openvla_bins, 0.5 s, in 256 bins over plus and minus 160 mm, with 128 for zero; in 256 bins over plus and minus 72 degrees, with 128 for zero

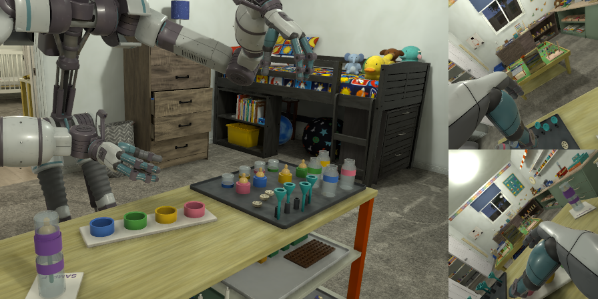R -195 43 1125, 96 25 16, 9 27 -96, 104, tips 22 -4 153, 30 119 155, 6 121 154. L 163 -215 1113, -4 96 27, -72 -21 66, 104, tips 22 4 153, 30 -119 155, 6 -121 154. Base. Camera 509, 4 -96 -27

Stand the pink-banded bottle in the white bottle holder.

138 164 139 128 128 128 163 128 137 128 128 119 128 128 120 128 187 175 190 128 128 128 158 127 119 128 128 139 128 128 137 128 128 128 128
